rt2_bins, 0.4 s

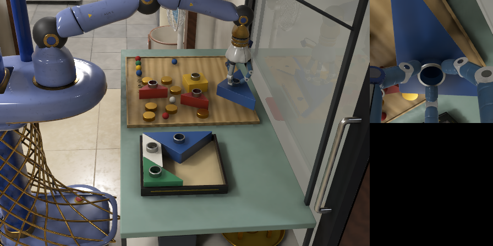R 703 2 955, 1 0 -100, 37 -93 0, 30, tips 0 -23 145, 21 11 145, -20 12 145. Base. Camera 311 -1436 1796, 12 81 -58, 99 -11 5

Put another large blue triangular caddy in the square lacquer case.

0 95 60 143 127 128 126 227 128 128 128 128 128 128 128 128 128 128 128 128
